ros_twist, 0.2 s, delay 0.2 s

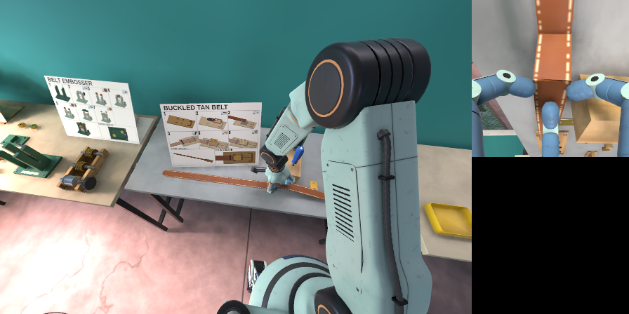R 378 82 48, 0 -26 -97, 86 -50 13, 25, tips 0 -25 132, 20 15 131, -10 6 127. Base. Head 9 57. Camera 37 220 758, 53 8 -84, 15 -99 0

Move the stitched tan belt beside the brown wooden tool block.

twist: {linear: {x: -0.002, y: 0.002, z: -0.045}, angular: {x: 0.00, y: 0.00, z: 0.00}}
gripper: {position: 0.012}
thumb: {thumb_x: 0.000, thumb_y: 0.006, thumb_z: -0.001}
index: {index_x: -0.008, index_y: -0.001, index_z: -0.005}
middle: {middle_x: 0.003, middle_y: -0.004, middle_z: -0.005}
cmd_vel: {linear: {x: 0.000, y: 0.002}, angular: {z: 0.00}}
head: {pan: 0.00, tilt: 0.00}
